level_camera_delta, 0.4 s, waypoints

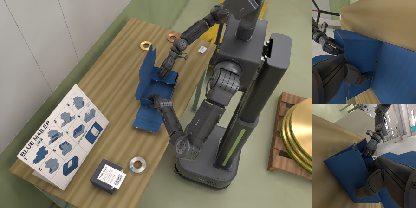R 53 1271 1055, -48 87 -11, -22 -24 -94, 57, tips 13 8 105, 18 84 106, 3 71 105, -10 72 102, -23 71 92. L -18 1301 857, -66 73 16, -39 -16 -91, 0, tips 14 -34 104, 18 -45 106, 4 -42 105, -10 -40 102, -24 -40 91. Base. Camera 1328, 1 83 55, 100 -1 0

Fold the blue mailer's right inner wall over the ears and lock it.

R502520503513505505497t500503500i500494500m501501500r500501500l500504500 L500503499500500500501t503474487i498518491m500505498r500502499l500499500 B500500500
